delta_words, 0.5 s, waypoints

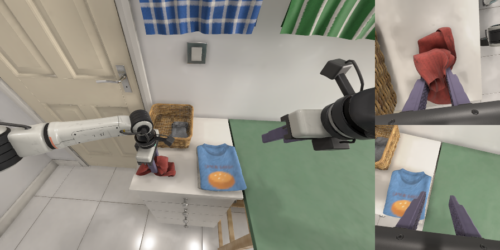R 254 302 250, 0 87 50, 100 0 0, 51. L -138 542 296, 0 100 0, -7 0 -100, 33. Base. Head 0 45. Camera 1344, 0 71 71, 100 0 0

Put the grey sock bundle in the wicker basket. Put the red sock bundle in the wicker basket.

R tipaway 0 L down 1 tipaway 0 open 16 B500500500 E499499
